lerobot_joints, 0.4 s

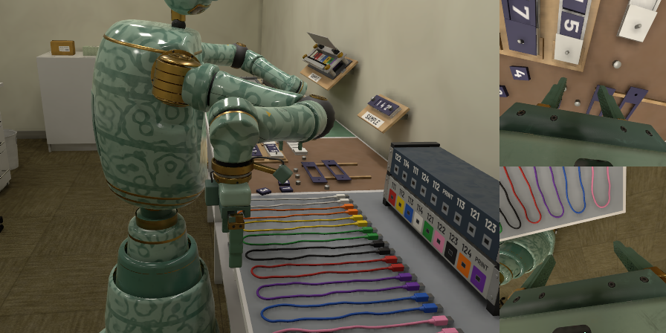R joints 88 19 90 120 55 122 -1, 159 -580 159, 0 0 -100, 0 -100 0, 110. L joints 94 49 -104 106 108 -88 -7, 467 239 66, 0 0 -100, 100 -1 0, 59. Torso joints 304. Base. Camera 74 -1277 557, 15 93 -34, 99 -15 3
{"right_j1.pos": 87.5, "right_j2.pos": 18.7, "right_j3.pos": 89.7, "right_j4.pos": 120.5, "right_j5.pos": 55.0, "right_j6.pos": 122.1, "right_j7.pos": -0.8, "right_grip.pos": 100, "left_j1.pos": 94.2, "left_j2.pos": 49.2, "left_j3.pos": -104.3, "left_j4.pos": 105.8, "left_j5.pos": 108.2, "left_j6.pos": -87.8, "left_j7.pos": -7.0, "left_grip.pos": 54, "t1.pos": 303.6, "forward.pos": 0.0, "left.pos": 0.0, "turn_left.pos": 0.0}

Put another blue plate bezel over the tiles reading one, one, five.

{"right_j1.pos": 87.4, "right_j2.pos": 18.7, "right_j3.pos": 89.8, "right_j4.pos": 120.4, "right_j5.pos": 55.1, "right_j6.pos": 122.1, "right_j7.pos": -0.7, "right_grip.pos": 100, "left_j1.pos": 93.5, "left_j2.pos": 32.6, "left_j3.pos": -102.6, "left_j4.pos": 83.1, "left_j5.pos": 113.4, "left_j6.pos": -87.9, "left_j7.pos": -13.8, "left_grip.pos": 54, "t1.pos": 304.1, "forward.pos": 0.0, "left.pos": -0.1, "turn_left.pos": 0.0}
